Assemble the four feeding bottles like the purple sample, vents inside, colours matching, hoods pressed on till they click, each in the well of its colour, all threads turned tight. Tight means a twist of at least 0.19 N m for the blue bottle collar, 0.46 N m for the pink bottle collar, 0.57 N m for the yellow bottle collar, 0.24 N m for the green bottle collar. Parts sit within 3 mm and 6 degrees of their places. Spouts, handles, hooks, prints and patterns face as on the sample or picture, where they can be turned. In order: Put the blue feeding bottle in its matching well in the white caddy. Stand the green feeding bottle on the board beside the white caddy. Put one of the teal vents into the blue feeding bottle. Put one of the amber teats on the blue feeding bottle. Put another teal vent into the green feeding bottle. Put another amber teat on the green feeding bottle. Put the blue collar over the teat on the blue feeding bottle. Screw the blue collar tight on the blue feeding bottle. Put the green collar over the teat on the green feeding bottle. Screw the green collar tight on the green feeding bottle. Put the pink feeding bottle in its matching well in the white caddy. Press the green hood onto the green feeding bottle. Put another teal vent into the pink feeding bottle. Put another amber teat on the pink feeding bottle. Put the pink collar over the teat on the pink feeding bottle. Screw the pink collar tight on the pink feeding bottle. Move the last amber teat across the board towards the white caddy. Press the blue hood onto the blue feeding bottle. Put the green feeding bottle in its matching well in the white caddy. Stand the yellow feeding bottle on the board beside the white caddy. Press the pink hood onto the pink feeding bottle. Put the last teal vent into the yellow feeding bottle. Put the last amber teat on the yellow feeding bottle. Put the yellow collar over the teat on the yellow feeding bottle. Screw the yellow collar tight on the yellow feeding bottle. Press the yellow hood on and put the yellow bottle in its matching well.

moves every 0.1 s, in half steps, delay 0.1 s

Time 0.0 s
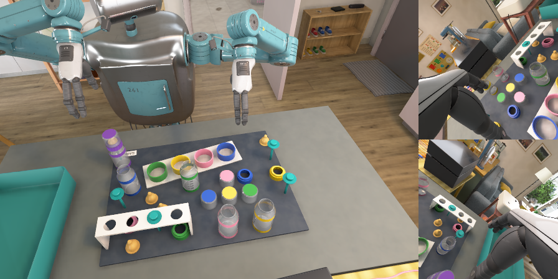C546 R415593383500600500501500400096t515488623i521606624m504606625e344564420 L515614394500600500499500600096t515512623i521394624m504394625e559607460

hold
R500492502 L500494502
R500476504e504498494 L500478504e496492492
R500458504498500500500e508488492 L500458504498500500500e494484486
R500450504e508476498 L500448502e490474484
R500450502e508470504 L500448500e490472482
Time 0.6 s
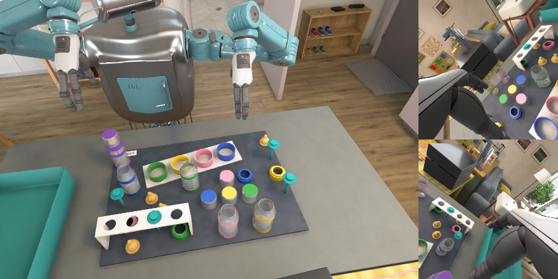C546 R415585384500600499501499400096t515488623i521606624m504606625e346562419 L515606395500600499499501600096t515512623i521394624m504394625e558604458

R500458496e508474504 L500456496e488474482
R500470494502500500500e504478502 L500470496502500500500e490478490
R500488496e502488498 L500488496e494486498
R500498498 Le498498502
hold
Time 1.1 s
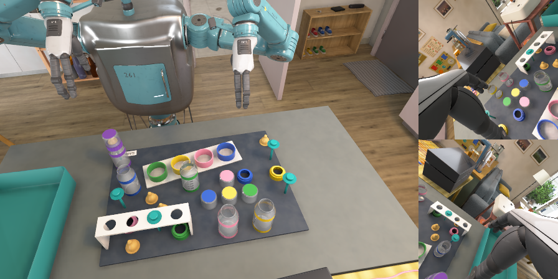C546 R415579384500600500501500400096t515488623i521606624m504606625e347557419 L515600395500600500499500600096t515512623i521394624m504394625e556599456

hold
hold
hold
B500503503
B499513512
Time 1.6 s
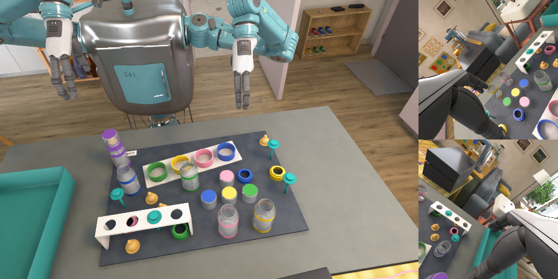C546 R415579383500600500501500400096t515488623i521606624m504606625e347557419 L515600395500600500498500600096t515512623i521394624m504394625e556599456

R504500500 B497528525
B495543537
B494553546
B493557550
B493555549
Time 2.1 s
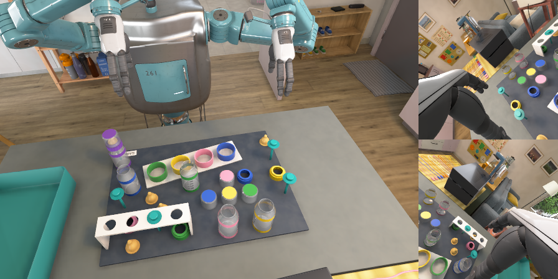C546 R456579387500600500515500401096t515488623i521606624m504606625e383557413 L553600412500600500484500599096t515512623i521394624m504394625e585599479

B494548543
B495537533
B497522520
B499508508
hold
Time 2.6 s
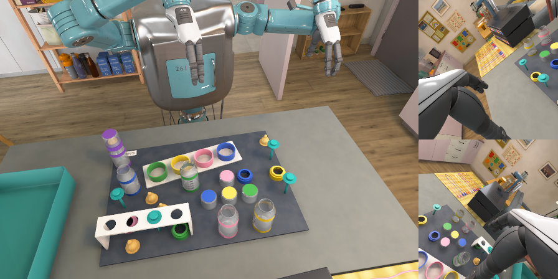C546 R486579394500600500526500403096t515488623i521606624m504606625e410557411 L580600429499600499474501597096t515512623i521394624m504394625e604599499

hold
hold
hold
hold
hold
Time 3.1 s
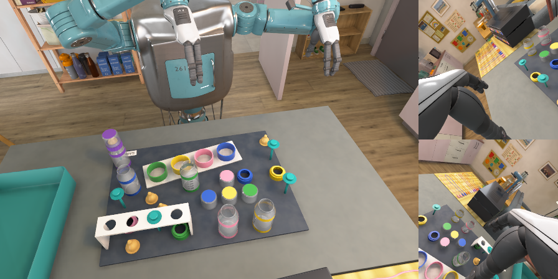C546 R484579393500600500526500403096t515488623i521606624m504606625e409557411 L579600429500600500474500597096t515512623i521394624m504394625e603599498

hold
R502502502502500498500
R506504506504500496500
R508508512510498494500e496496502
R514510520514498492500e494494504
R518512526520498488500e492494504
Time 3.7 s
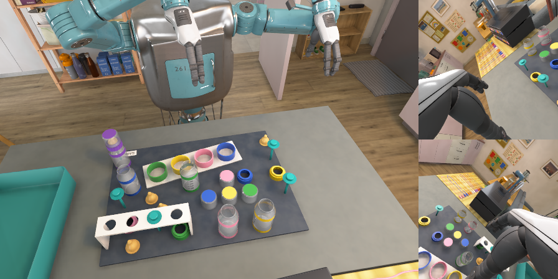C546 R486580395503600505527504404096t515488623i521606624m504606625e409557411 L579600429500600500474500597096t515512623i521394624m504394625e603599498

R523514532526498484500e490496502
R525512538532500479500e488496502
R529512548536502477500e488494504
R531508553542506475500e486492506
R533500557550508471500e480496504
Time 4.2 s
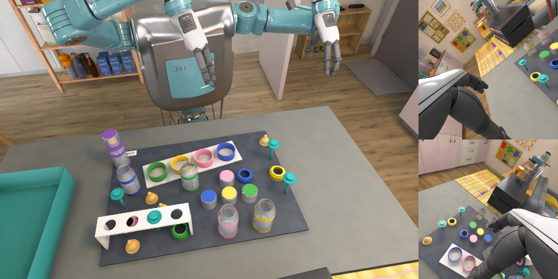C546 R493583406520593530529524407096t515488623i521606624m504606625e406555413 L579600429500600500474500597096t515512623i521394624m504394625e603599498

R535490559557512469500e480496504
R537478559563518467500e480494506
R539464555569524467500e478494506
R537450547575530467500e474496506
R537438533581536465500e476494508
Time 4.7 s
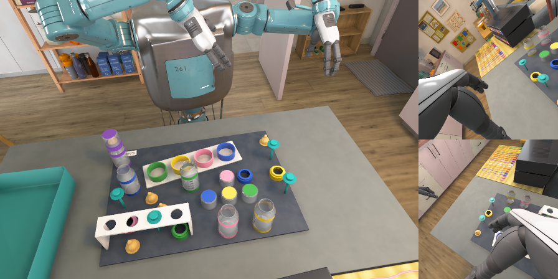C546 R505576423551554566528562427096t515488623i521606624m504606625e401554414 L579600429500600500474500597096t515512623i521394624m504394625e603599498

R536424513587542464500e474494508
R534414489591546466500e474496508
R525410464597552466500e474496508
R517412434601556468500e472496510
R504418406603560468500e472496510
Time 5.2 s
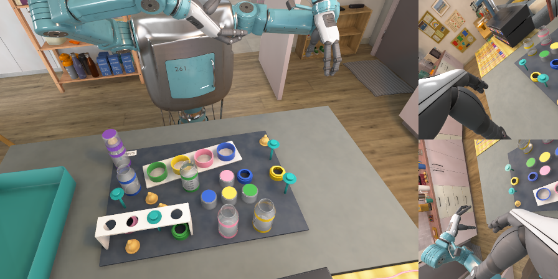C546 R514552420584479550534592481096t515488623i521606624m504606625e394552417 L579600429500600500474500597096t515512623i521394624m504394625e603599498

R490434380605564468500e472496510
R474454360609566470500e470496513
R453480345609568470500e472496512
R433508339609572470500
R415536345608572472500
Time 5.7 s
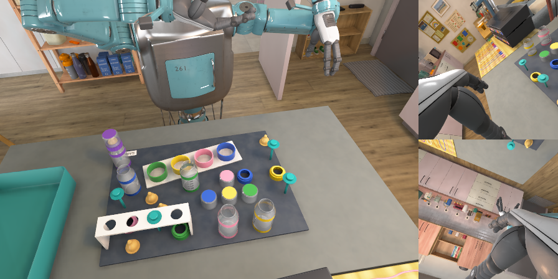C546 R507539381574449457566567534096t515488623i521606624m504606625e387551420 L579600429500600500474500597096t515512623i521394624m504394625e603599498

R400562360606572472500
R388584380604574472500e474498514
R380602404600574474500e476500512
R375612432596572476500
R375616460592568476500
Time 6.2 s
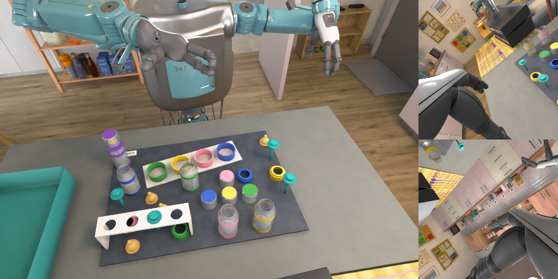C546 R476561348515509402597515517096t515488623i521606624m504606625e380552423 L579600429500600500474500597096t515512623i521394624m504394625e603599498

R378616484588564476500
R384610502582556477500e462518511
R394602516578550475500e458524513
R408590528572544471500e456532511
R423580533566538471500e456536511
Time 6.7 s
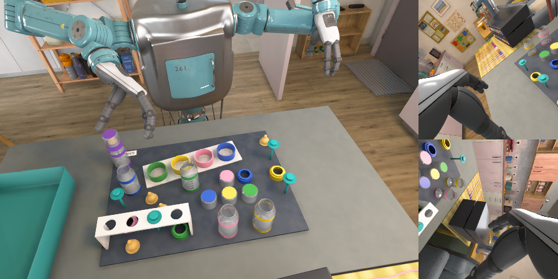C546 R444593348481575437595497468096t515488623i521606624m504606625e369558426 L579600429500600500474500597096t515512623i521394624m504394625e603600498

R435568537558532473500
R449556539552528475500
R461546539546524477500
R469536535540518481500
R476526528532514485500
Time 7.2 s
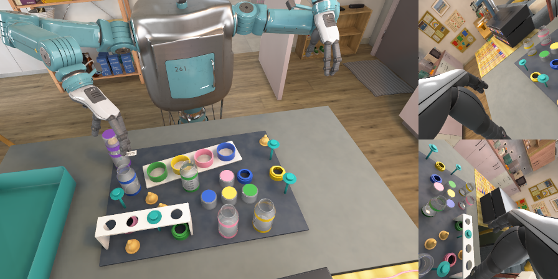C546 R430609360492598483582497442096t515488623i521606624m504606625e360567430 L579600429500600500474500597096t515512623i521394624m504394625e603600498

R482518522524510488500
R490512516518508492500
R494508510510504496500
Re500496502
hold
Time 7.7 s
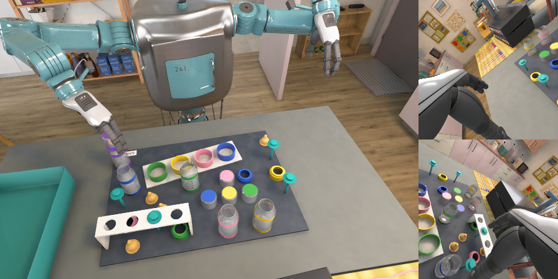C546 R427613366500600500577500436096t515488623i521606624m504606625e357570431 L579600429500600500474500597096t515512623i521394624m504394625e603600498

R500498500500500500500
hold
hold
hold
R500514500t500502501i500498501m500497500
R500532498t500508501i500492501m500492500e496520494
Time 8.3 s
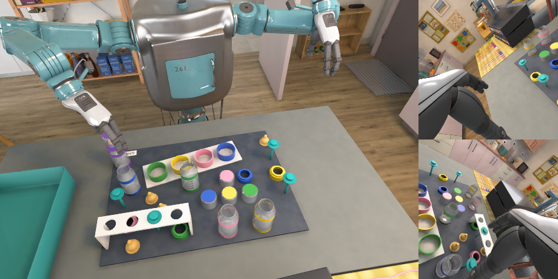C546 R427614366500600500577500436096t515488623i521605624m504606625e357570431 L579600429500600500474500597096t515512623i521394624m504394625e603599498

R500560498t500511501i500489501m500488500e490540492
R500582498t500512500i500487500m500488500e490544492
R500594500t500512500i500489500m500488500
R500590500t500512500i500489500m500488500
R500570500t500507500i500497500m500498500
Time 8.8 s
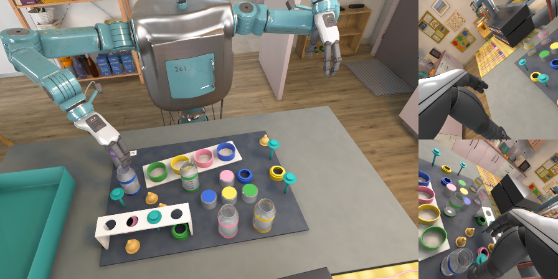C546 R427634365500600500577500436067t515506624i521587625m504588625e356579429 L579600429500600500474500597096t515512623i521394624m504394625e603600498

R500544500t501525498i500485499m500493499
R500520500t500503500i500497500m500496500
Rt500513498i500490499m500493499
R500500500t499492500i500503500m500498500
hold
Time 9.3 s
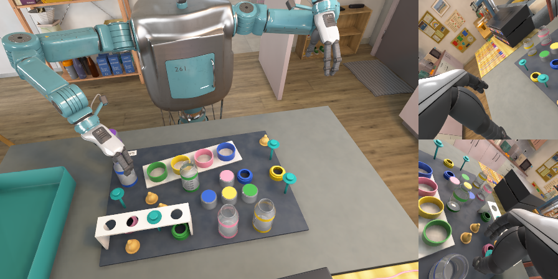C546 R427640365500600500577500436044t515520623i521577625m504581625e356581428 L579600429500600500474500597096t515512623i521394624m504394625e603600498

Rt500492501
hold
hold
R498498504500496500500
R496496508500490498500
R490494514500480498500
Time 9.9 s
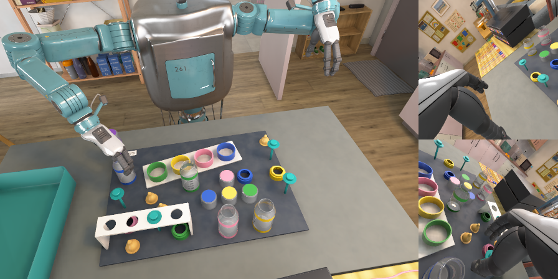C546 R427640366500600500579500438054t515512624i521581625m504581625e355581429 L579600429500600500474500597096t515512623i521394624m504394625e603600498

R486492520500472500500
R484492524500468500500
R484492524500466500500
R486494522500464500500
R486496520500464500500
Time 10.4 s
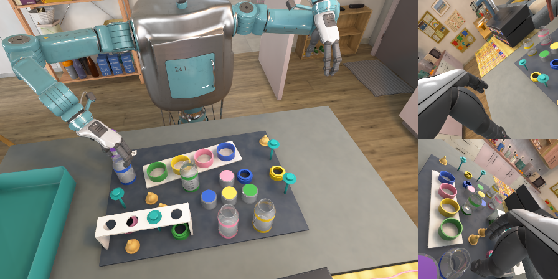C546 R423638372501600500592499461054t515512624i521581625m504581625e352584432 L579600429500600500474500597096t515512623i521394624m504394625e603600498

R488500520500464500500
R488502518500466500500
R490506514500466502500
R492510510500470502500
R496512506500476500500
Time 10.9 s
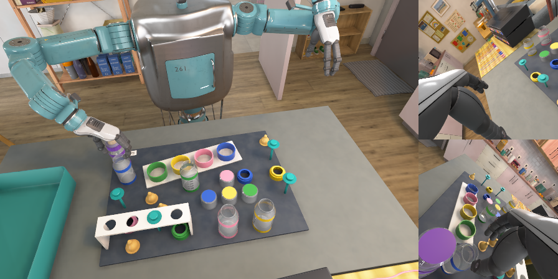C546 R420638376500600499600500492054t515512624i521581625m504581625e353586431 L579600429500600500474500597096t515512623i521394624m504394625e603600498

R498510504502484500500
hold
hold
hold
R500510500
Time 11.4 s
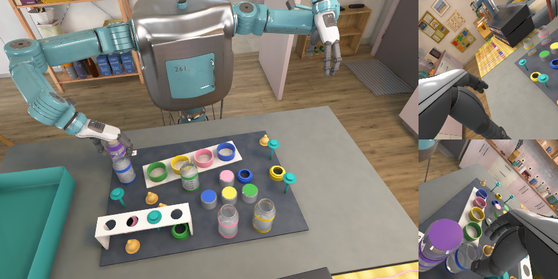C546 R420640377500600500600500501054t515512624i521581625m504581625e353586430 L579600429500600500474500597096t515512623i521394624m504394625e603600498

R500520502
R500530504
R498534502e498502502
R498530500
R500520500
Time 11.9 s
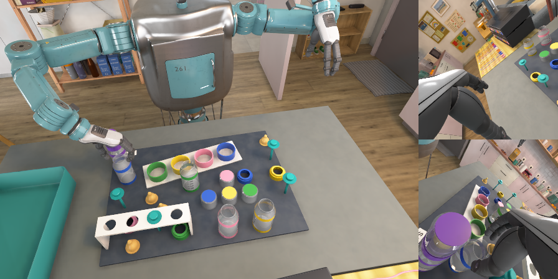C546 R420647377500600500600500501054t515512624i521581625m504581625e353588429 L579600429500600500474500597096t515512623i521394624m504394625e603599498

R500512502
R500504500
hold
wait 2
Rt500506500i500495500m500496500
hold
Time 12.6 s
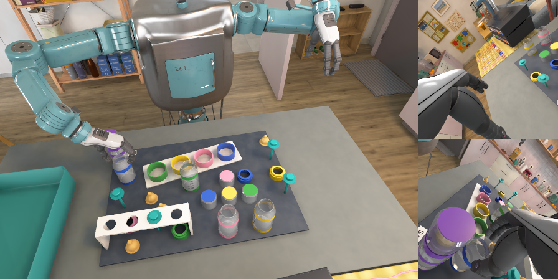C546 R420648377500600500600500501052t515513624i521580625m504581625e353588429 L579600429500600500474500597096t515512623i521394624m504394625e603599498

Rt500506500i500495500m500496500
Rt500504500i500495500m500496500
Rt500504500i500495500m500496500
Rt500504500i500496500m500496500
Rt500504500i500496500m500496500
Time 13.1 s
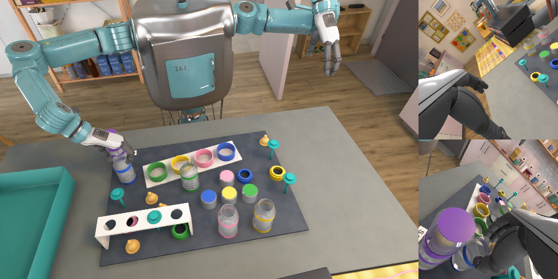C546 R420648377500600500600500501038t515520624i521573625m504574625e353588429 L579600429500600500474500597096t515512623i521394624m504394625e603599498

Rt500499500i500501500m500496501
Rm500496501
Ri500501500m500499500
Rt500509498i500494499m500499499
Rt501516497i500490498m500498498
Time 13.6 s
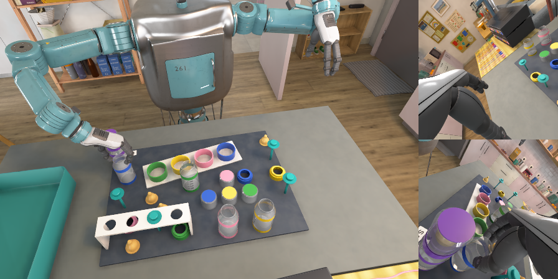C546 R420648377500600500600500501037t515519624i521572625m504571625e353588429 L579600429500600500474500597096t515512623i521394624m504394625e603599498

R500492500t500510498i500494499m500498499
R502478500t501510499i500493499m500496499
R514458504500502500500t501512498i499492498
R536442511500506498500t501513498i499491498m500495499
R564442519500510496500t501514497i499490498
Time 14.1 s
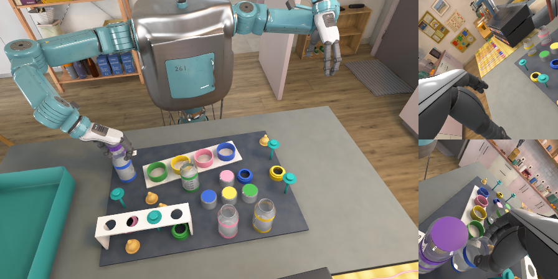C546 R423640378501600500600499499034t515522624i521571625m504570625e354586429 L579600429500600500474500597096t515512623i521394624m504394625e603599498

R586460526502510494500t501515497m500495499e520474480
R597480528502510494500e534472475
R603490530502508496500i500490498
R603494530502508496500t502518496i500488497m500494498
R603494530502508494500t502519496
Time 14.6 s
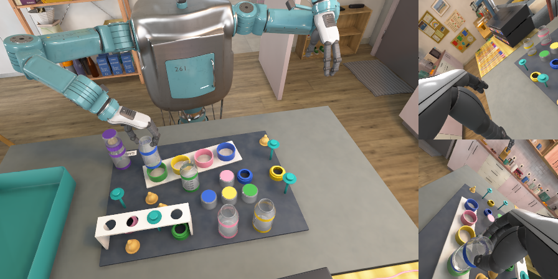C546 R448634385504600501599496490034t515522624i522571625m504570625e362579422 L579600429500600500474500597096t515512623i521394624m504394625e603599498

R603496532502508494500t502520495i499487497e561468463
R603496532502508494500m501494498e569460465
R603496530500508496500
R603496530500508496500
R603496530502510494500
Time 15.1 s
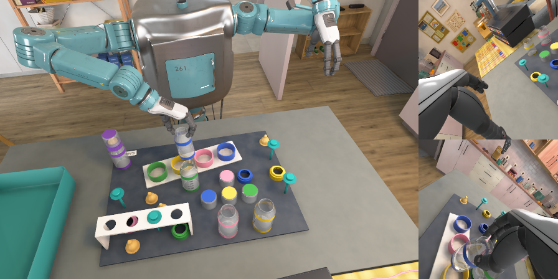C546 R476633393508600502598492483033t515522624i521571625m504570625e381570413 L579600429500600500474500597096t515512623i521394624m504394625e603599498

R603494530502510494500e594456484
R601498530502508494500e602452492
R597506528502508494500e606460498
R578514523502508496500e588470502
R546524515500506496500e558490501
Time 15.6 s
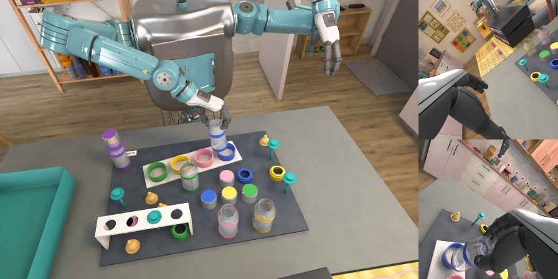C546 R501635400512599503596489476033t515522624i521571625m504570625e406560410 L579600429500600500474500597096t515512623i521394624m504394625e603599498

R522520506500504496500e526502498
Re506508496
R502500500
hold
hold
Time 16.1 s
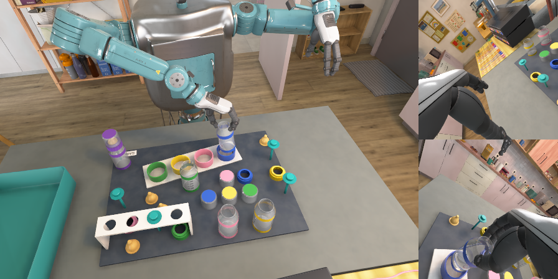C546 R504637401514599503596487474033t515522624i521571625m504570625e410560410 L579600429500600500474500597096t515512623i521394624m504394625e603600498

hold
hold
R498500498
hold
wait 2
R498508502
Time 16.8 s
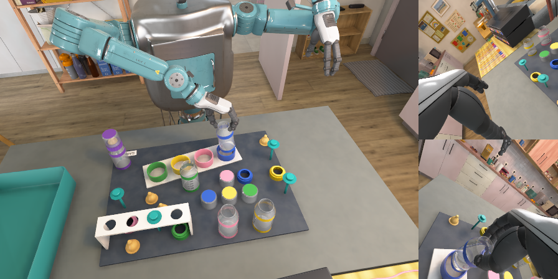C546 R504637400514599503596487474033t515522624i521571625m504570625e409560409 L579600429500600500474500597096t515512623i521394624m504394625e603600498

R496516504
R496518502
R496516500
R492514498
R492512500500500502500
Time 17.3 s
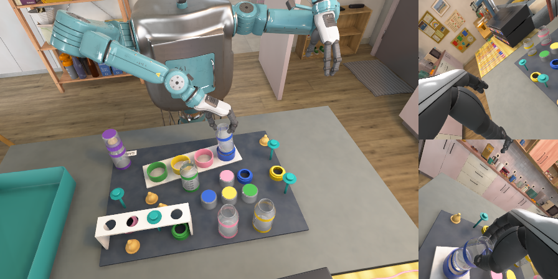C546 R503641401514599503596487474033t515522624i521571625m504570625e409562408 L579600429500600500474500597096t515512623i521394624m504394625e603600498

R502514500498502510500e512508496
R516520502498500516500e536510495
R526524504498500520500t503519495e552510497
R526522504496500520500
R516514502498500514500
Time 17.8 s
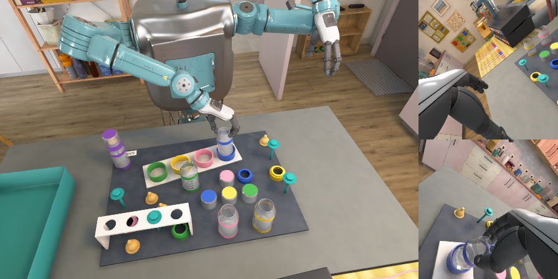C546 R505646401502600501597498474033t516522624i521571625m504570625e418564408 L579600429500600500474500597096t515512623i521394624m504394625e603599498

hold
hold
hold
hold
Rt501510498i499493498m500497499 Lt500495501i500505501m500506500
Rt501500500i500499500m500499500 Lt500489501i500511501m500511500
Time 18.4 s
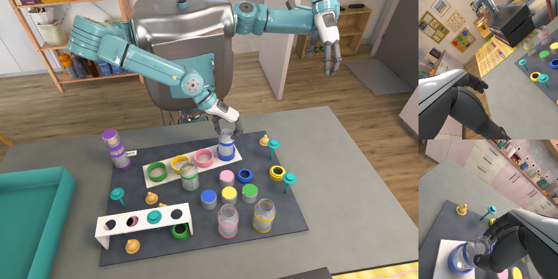C546 R506647401498600501597502474033t516522624i521571625m504570625e419565408 L579600429500600500474500597096t515512623i521394624m504394625e603599498

Rt500499500i500501500m500501500 Lt500489501i500512501m500512500
Rt500499500i500502500m500502500 Lt500487500i500512500m500512500
Rt500499500i500503500m500503500 Lt500488500i500511500m500512500
Rt500498500i500503500m500503500 Lt500488500i500511500m500512500
Rt499493500i500507500m500508500 Lt500485500i500509500m500505500
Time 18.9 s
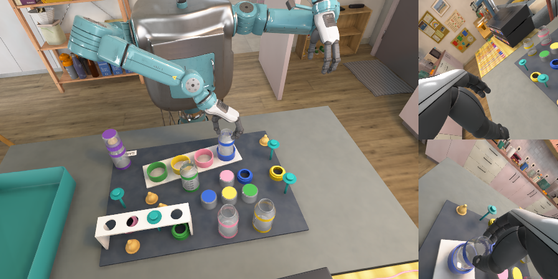C546 R506647401498600501597502474039t516519624i521574625m504572625e419565408 L579600429500600500474500597067t515494624i521413626m504412625e603599498

Rt499494500i500505500 Lt500499500i500501500
Rt499496500 Lt500495500i500504500m500503500
Lt500502500i500500499m500503500
R500492502 L492502496500502500500i500501500
R500478502 L480508488500506500500e500496494
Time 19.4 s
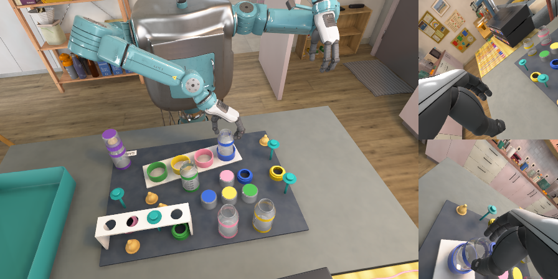C546 R506647401498600501597502474051t515514624i521579625m504580625e419564408 L579600429500600500474500597052t515486625i521420625m504418625e603600498

R490464486500504500500 L458514473500510500500e498496476
R471458458498510500500 L433522459500516500500e491508448
R455464433498514500500 L413528448500522500500e485512430
R445480419500514498500 L405532444500524500500e481508426
R438492413500514498500 L405532444500524500500e475512422
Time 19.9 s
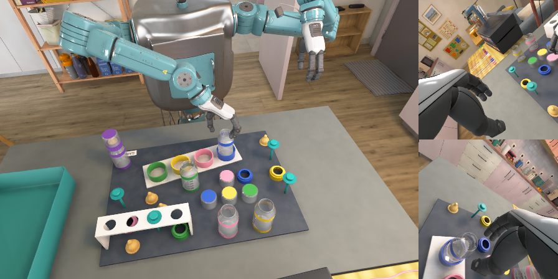C546 R500638392498600500594502467051t515514624i521579625m504580625e409563408 L563605419500600500488500599054t515487624i521419626m504419625e600600484

R438498411500514500500 L405532444500524500500e467514419
R438498411500514500500 L405532444500524500500
R438500413500512500500 L407532444498524502500
R438500411498512500500 L407532444498524502500
R438500411498514500500e474524496 L407532444500524500500
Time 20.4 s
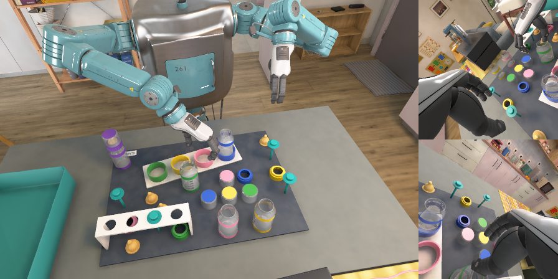C546 R483637369499600501590501456051t515514624i521579625m504580625e397571406 L538614405500600500509500600054t515487624i521419626m504419625e589605464

R438500411498514500500e482522498 L405532444500524500500
R438498411498514500500e486524496 L405532444498526500500
R438500413500514500500e492528494 L407532444498524500500
R438500413500514500500e498528494 L407532444500524502500
R440504413498514500500e506530492 L407532442500524502500
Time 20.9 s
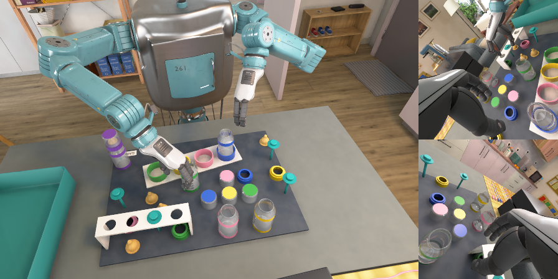C546 R467637346500600501584501445051t515514624i521579625m504580625e394578405 L513622391500600500531500595054t515487624i521419626m504419625e572608447

R443508417498514500500e518528490 L405530444498524500500
R455520435498512500500e520530490 L407532446498524500500
R473526458498510500500 L407532444498524502500
R486522480 L409536444500524502500
L413542448500524500500
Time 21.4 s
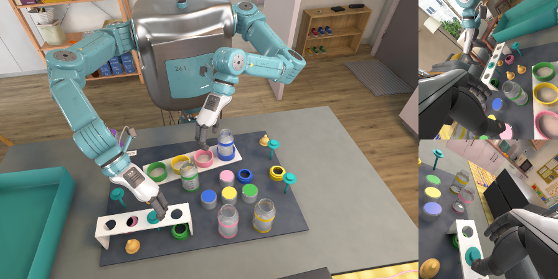C546 R455641330500600500577500437051t515514624i521579625m504580625e397585403 L488630376500600500551500586054t515487624i521419626m504419625e551609437

R500502498 L431542457498522500500
L458540473498516502500
L482528488498510502500
L496514496
hold
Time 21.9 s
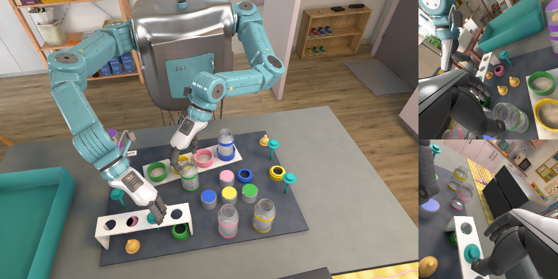C546 R455642329500600500577500437051t515514624i521579625m504580625e397585403 L475640369500600500564500577054t515487624i521419626m504419625e541611435

hold
hold
Rt500504500i500497500m500498500 L500508500
Rt500506500i500495500m500492500 L500520500
Rt500506500m500490500 L500532498
Rt500505500i500495500m500495500 L500536498
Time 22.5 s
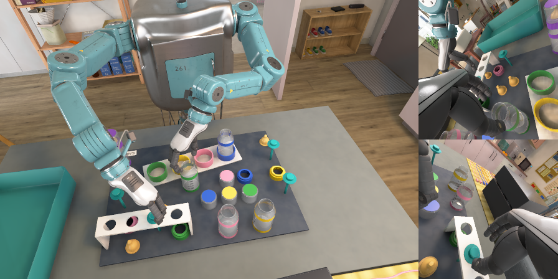C546 R455642329500600499577500437043t515517624i521576625m504575625e397585403 L475642368500600500563500577054t515487624i521419626m504419625e541613435

Rt500504500i500495500m500496500 L500530500
Rt500504500 L500522500
Rt500502500i500499500m500499500
Rt500508498i499495499m500497499 L500504500
Rt500502500i500498500m500499500
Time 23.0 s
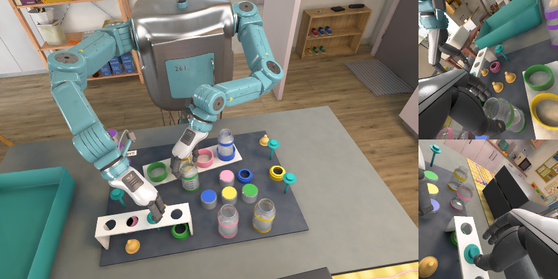C546 R455642329500600500577500437033t516523624i521571625m504570625e397585403 L475648368500600500563500577054t515487624i521419626m504419625e541616436

Rt500509498i500494499m500497499
Rt499497501i500502501m500501501
Lt500496500i500505500m500505500
hold
Rt500498500i500501500m500501500 Lt500496500i500505500m500505500
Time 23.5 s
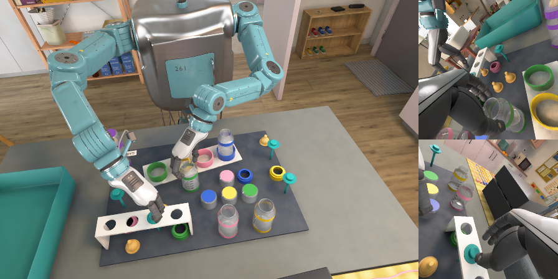C546 R455642329500600500577500437030t515524624i521570626m504569625e397585403 L475648368500600500563500577048t515485625i521422626m504422625e541616436

Lt500496500i500505500m500505500
Lt500496500i500506500m500505500
Lt500496500i500506500m500505500
Lt500496500i500506500m500505500
Lt500501500i500501500m500505500
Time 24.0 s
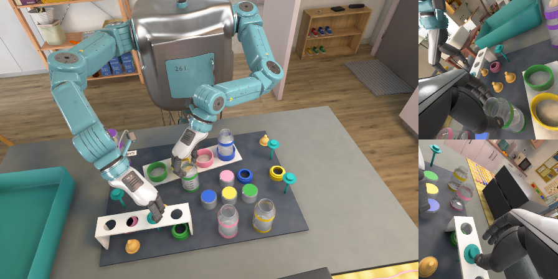C546 R455642329500600500577500437031t515524624i521570626m504570625e397585403 L475648368500600500563500577037t515481625i521429626m504429625e541616436

Lm500505500
Lt500495499i500504499m500501499
Lt501486498i500509498m500502499
Lt501485498i500509498
L500490500t501485497i500510498m500503499
